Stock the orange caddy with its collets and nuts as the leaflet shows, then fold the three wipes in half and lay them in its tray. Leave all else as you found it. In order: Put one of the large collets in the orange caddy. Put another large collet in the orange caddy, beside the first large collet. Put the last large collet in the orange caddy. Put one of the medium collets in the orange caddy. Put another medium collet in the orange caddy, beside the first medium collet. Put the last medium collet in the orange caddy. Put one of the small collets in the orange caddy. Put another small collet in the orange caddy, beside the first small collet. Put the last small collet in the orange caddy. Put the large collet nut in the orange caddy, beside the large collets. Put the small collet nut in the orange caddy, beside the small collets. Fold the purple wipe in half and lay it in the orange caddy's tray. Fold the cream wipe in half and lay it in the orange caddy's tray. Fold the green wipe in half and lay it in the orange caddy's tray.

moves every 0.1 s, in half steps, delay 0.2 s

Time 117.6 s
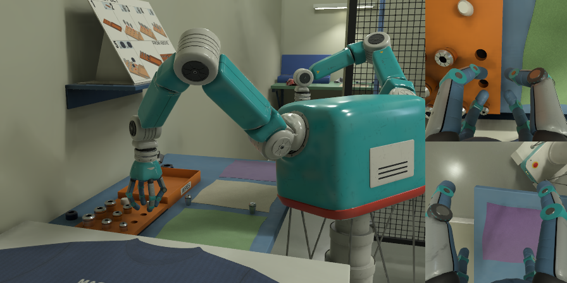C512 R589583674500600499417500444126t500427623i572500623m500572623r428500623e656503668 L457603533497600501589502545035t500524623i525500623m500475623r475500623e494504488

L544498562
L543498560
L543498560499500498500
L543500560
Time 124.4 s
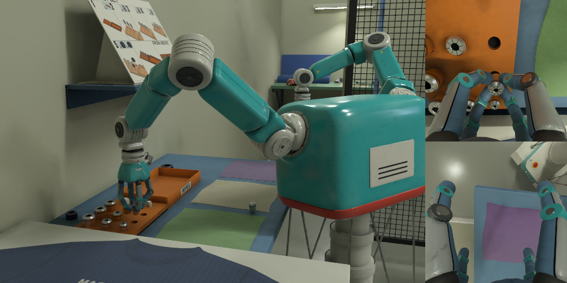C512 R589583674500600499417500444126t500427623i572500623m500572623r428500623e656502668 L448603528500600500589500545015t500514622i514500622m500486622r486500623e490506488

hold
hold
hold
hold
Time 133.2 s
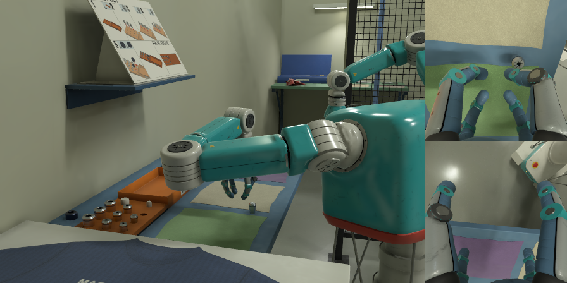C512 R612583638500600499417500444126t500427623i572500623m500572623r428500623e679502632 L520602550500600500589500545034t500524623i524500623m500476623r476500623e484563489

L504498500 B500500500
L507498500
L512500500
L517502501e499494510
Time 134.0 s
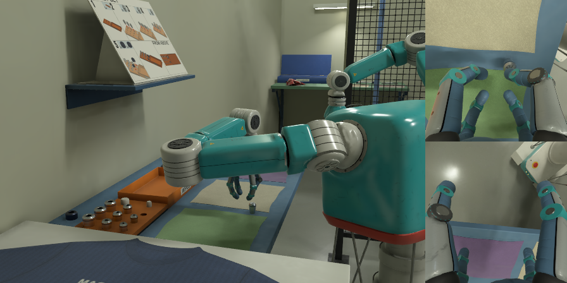C512 R612583638500600499417500444126t500427623i572500623m500572623r428500623e679502632 L524604551500600500589500545034t500524623i524500623m500476623r476500623e484562492

L520522502
L507526500
L502524499
L502518499
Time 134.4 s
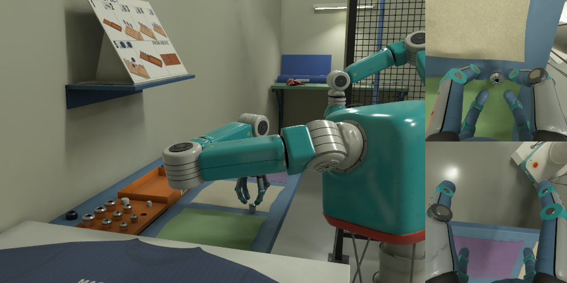C512 R612583638500600499417500444126t500427623i572500623m500572623r428500623e679503632 L529608552500600500589500545034t500524623i524500623m500476623r476500623e485566496

L502510499
L500506500
hold
hold
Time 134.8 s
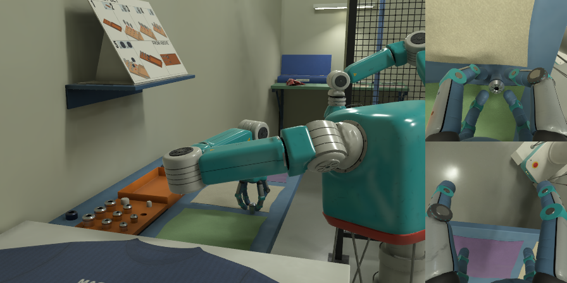C512 R612583638500600499417500444126t500427623i572500623m500572623r428500623e679503632 L529612552500600500589500545034t500524623i524500623m500476623r476500623e485568496

Lt500497500i497500500m500504500r504500500
Lt500489500i489500500m500511500r512500500
Lm500511500
Lt500494500i493500500m500507500r507500500
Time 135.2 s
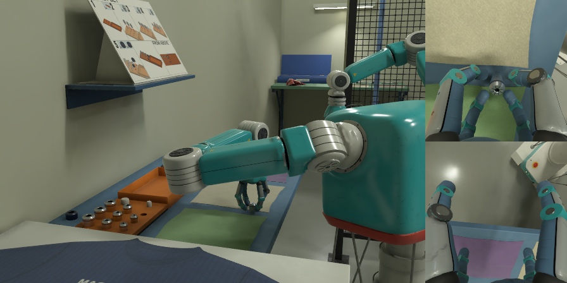C512 R612583638500600499417500444126t500427623i572500623m500572623r428500623e679503632 L529612552500600500589500545031t500522623i523500623m500478623r477500623e485569496

Lt500497499i494500498m500506497r506500497
Lt500494496i491500495m500511494r511500494
Lt500492496i488500494m500513493r513500493
Lt500494497i491500495m500510495r510500495
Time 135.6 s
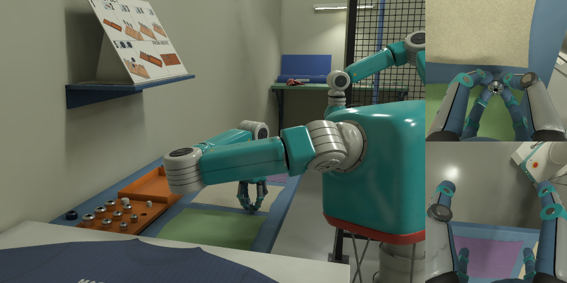C512 R612583638500600499417500444126t500427623i572500623m500572623r428500623e679503632 L529612552500600500589500545017t500515623i515500623m500485623r485500623e485569496

Lt500496498i494500497m500507496r507500496
hold
hold
Lm500507497
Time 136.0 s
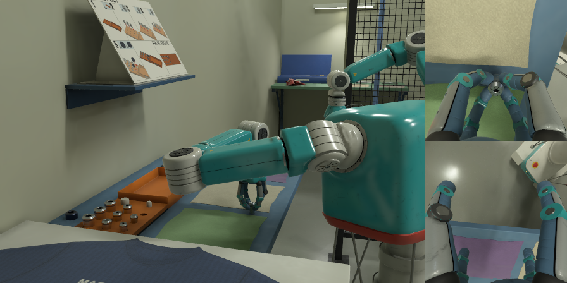C512 R612583638500600499417500444126t500427623i572500623m500572623r428500623e679503632 L529612552500600500589500545016t500514622i514500622m500485622r485500623e485569496

hold
hold
hold
hold
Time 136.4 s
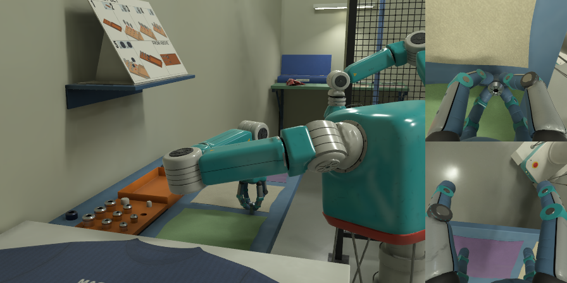C512 R612583638500600499417500444126t500427623i572500623m500572623r428500623e679503632 L529612552500600500589500545016t500514622i515500622m500485622r485500622e485569496

L501494497
L501488497
L500478500
L499470498
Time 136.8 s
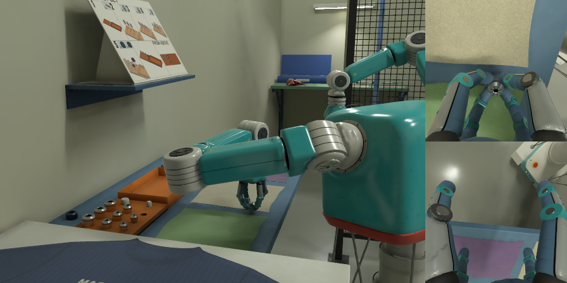C512 R612583638500600499417500444126t500427623i572500623m500572623r428500623e679503632 L529612552500600500589500545016t500514622i515500622m500485622r485500622e485568496

L493462497
L482458495t500494497i492501496m500509496r508501496
L461470491i491501496m500510496r510501496
L443484489t500493496i490501495m500511495r511501495
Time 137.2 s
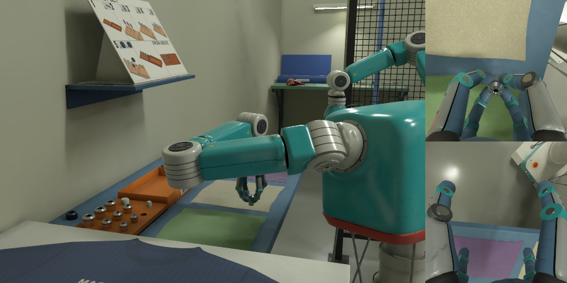C512 R612583638500600499417500444126t500427623i572500623m500572623r428500623e679503632 L528605552500600500589500545016t500514622i515500622m500485622r485500622e485565496

L431492485i490501495r511501495
L425494483i490501495r511501495
L425496483i490501495r511501495
L425498483t500495498i492501496m500509496r509501496
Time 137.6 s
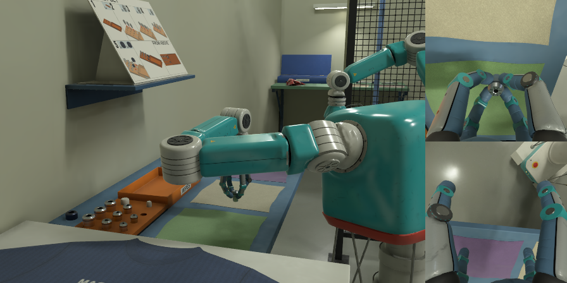C512 R612583638500600499417500444126t500427623i572500623m500572623r428500623e679503632 L515602549500600500589500545015t500514622i514500622m500485622r486500622e484559486

L424498485t500496498i494501497m500507497r507501497
L424498485i494501497r507501497
L425496486i494501497r507501497
L424496485t500494497i492501496m500509496r508501496
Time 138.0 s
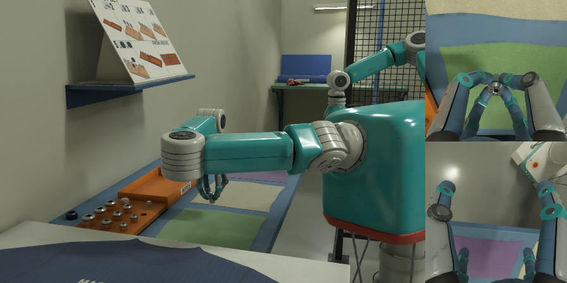C512 R612583638500600499417500444126t500427623i572500623m500572623r428500623e679503632 L496603546500600500589500545016t500514622i514500622m500485622r485500623e486554474

L424498485i491501495m500510495r510501495
L425498483t500495498i494501497m500507497r507501497
L425498483i494501497r507501497
L427498485i494501498r507501497
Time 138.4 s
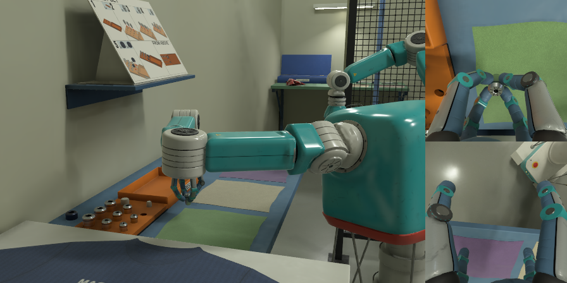C512 R612583638500600499417500444126t500427623i572500623m500572623r428500623e679503632 L481603543501600500589500545015t500514622i514500622m500485622r485500623e486552471

L430498490i494501498r507501497
L432498494i493501497m499508496r508501496
L441500497t500494497i491501496m499510496r509501496
L451502501t500493496i490501495m499511495r511501495
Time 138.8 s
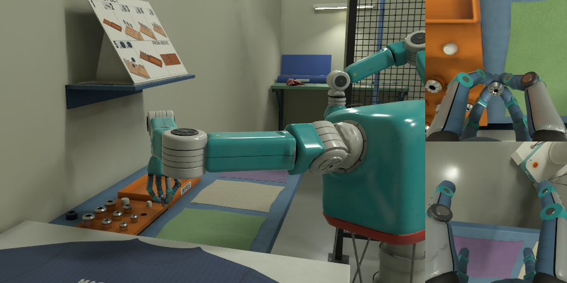C512 R612583638500600499417500444126t500427623i572500623m500572623r428500623e679503632 L465603541501600500589500545016t500514622i515500622m500485623r485500623e486552471

L462500503i490501494r511501494
L471500502i490501494r511501494
L479500501t500496498i494501498m499507497r507501497
L488498500i494501498r507501497
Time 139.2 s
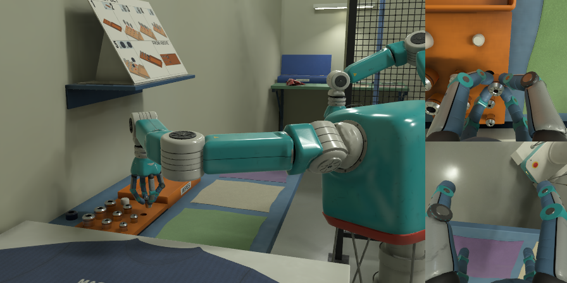C512 R612583638500600499417500444126t500427623i572500623m500572623r428500623e679503632 L454604541500600500589500545015t500514622i514500622m500485623r486500622e485555476

Li494501498r507501497
L499496498i494501497r507501497
Li494501497r507501497
Li493501497r507501497
Li494501497r507501497
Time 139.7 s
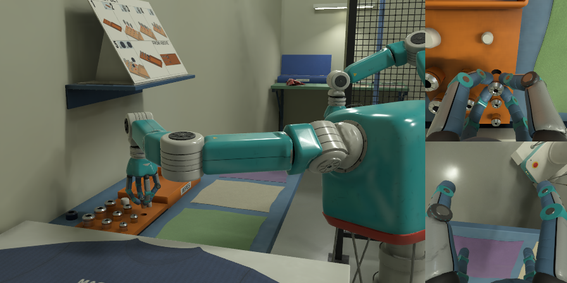C512 R612583638500600499417500444126t500427623i572500623m500572623r428500623e679503632 L452604541500600500589500545016t500514622i515500622m500485623r485500623e485555477

L502498499501500502500i494501497r507501497
L502500496i494501497r507501497
L501502494500500504500i494501497r507501496
L501504494499500506500i494501497r507502496
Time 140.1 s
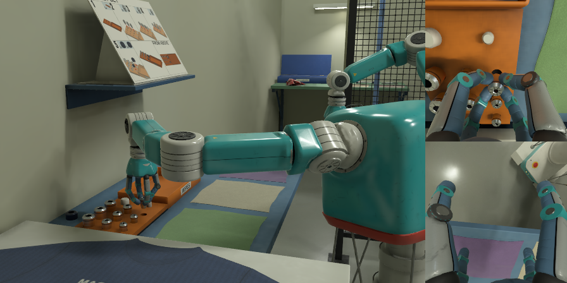C512 R612583638500600499417500444126t500427623i572500623m500572623r428500623e679503632 L452604541499600500589500545016t500514622i514500622m500485623r485500623e485555477

L502506496i494502497m499508496r507502497
L501508497499500503500i494502497m499508496r507502497
L501508497i494502497m499507496r507502497
L501506497501500502500i494502498m499507497r507502497
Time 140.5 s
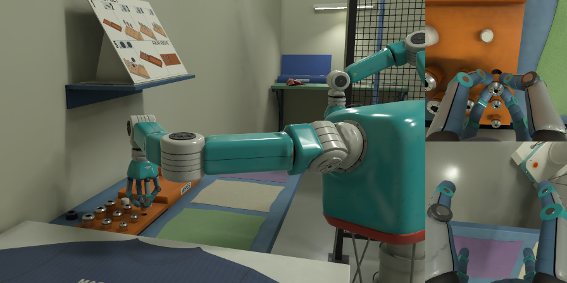C512 R612583638500600499417500444126t500427623i572500623m500572623r428500623e679503632 L452606541496600500589503545016t500514622i514500622m500485623r485500623e485555476

L502506499t500495498i494502498m499507497r507502497
L502506499i494502498m499507497r507502497
L500508500i494502497m499508497r507502497
L500508500i494502497m499508497r507502497
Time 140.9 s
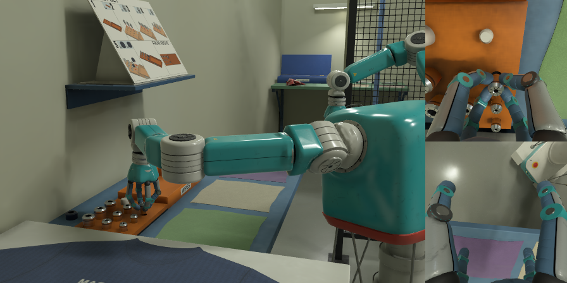C512 R612583638500600499417500444126t500427623i572500623m500572623r428500623e679503632 L452608540496600500589504545016t500514622i515500622m500485623r485500622e486556475

L502508499i494502497m499508497r507502497
L502506499i494502497m499508496r507502497
L502506499i494502497m499508496r507502497
L502506499i494502497m499508496r507502497
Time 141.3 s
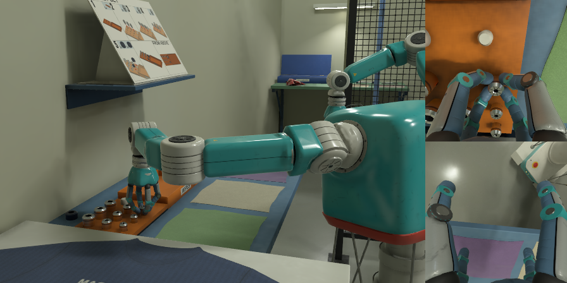C512 R612583638500600499417500444126t500427623i572500623m500572623r428500623e679503632 L452610540496600500589504545016t500514622i514500622m500485623r485500623e486557475

L502504499i494502497m499507496r507502497
L502496499t500494497i493502497m499509496r509502496
Li492502496m499509496r509502496
Li492502496m499509496r509502496
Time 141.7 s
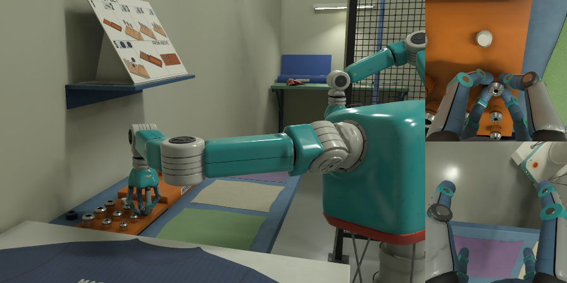C512 R612583638500600499417500444126t500427623i572500623m500572623r428500623e679503632 L452611540496600500589504545016t500514622i514500622m500485622r485500622e486557475

Li492502496m499509496r509502496
Li492502497m499509496r509502496
Li492502497m499509496r509502496
Li493502497m499508496r508502497
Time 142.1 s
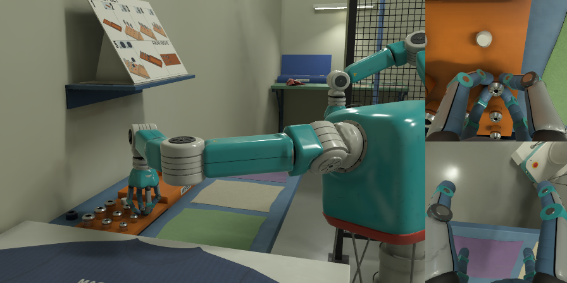C512 R612583638500600499417500444126t500427623i572500623m500572623r428500623e679503632 L452611541496600500589504545015t500514622i514500622m500485622r485500622e486557475

Lt500498499i497501499m500503499r503501499
Lt500501500i501500500m500499500r499500500
Lt500502500i502500500m500498500r498500500
Lt500503500i503500500m500497500r497500500
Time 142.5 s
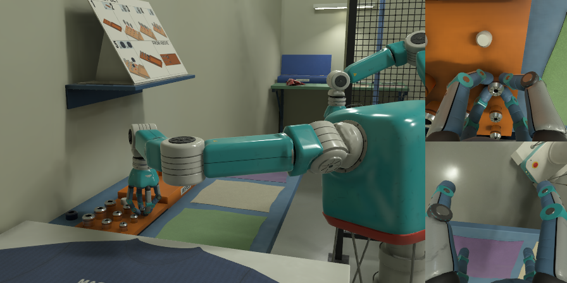C512 R612583638500600499417500444126t500427623i572500623m500572623r428500623e679503632 L452611540496600500589504545016t500515622i515500623m500485623r485500623e486557475

Lt500504500i504500500m500496500r496500500
Lt500506500i506500500m500494500r494500500
hold
Lt500504500i504500500r496500500
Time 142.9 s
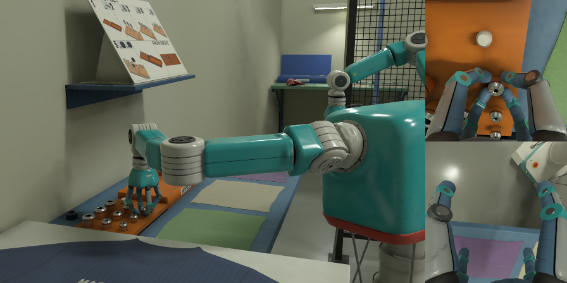C512 R612583638500600499417500444126t500427623i572500623m500572623r428500623e679503632 L452611541496600500589504545024t500519622i518500623m500481623r481500623e486557475

Lt500502501
Li502500501
hold
Lm500499500
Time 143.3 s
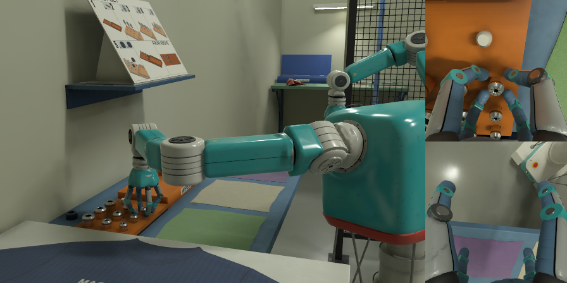C512 R612583638500600499417500444126t500427623i572500623m500572623r428500623e679503632 L452611541496600500589504545033t500523623i523500623m500477623r477500623e486557475

Lt500501500
hold
Lr499500500
L499496498t500501500
